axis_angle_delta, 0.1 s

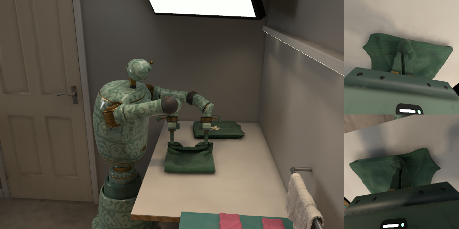R 338 4 908, 5 -20 -98, -25 95 -21, 5. L 537 52 908, 5 -18 -98, 24 -95 19, 5. Base. Camera 858 -1715 1708, -27 90 -33, 96 29 -1

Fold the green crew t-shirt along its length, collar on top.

right position: -0.1 0.5 -0.9; rotation: 0.39 -0.92 0.01 0.3; gripper: 0.7
left position: -0.1 0.4 -1.0; rotation: -0.92 -0.09 -0.37 0.6; gripper: 0.0
base: 0.0 0.0 0.0
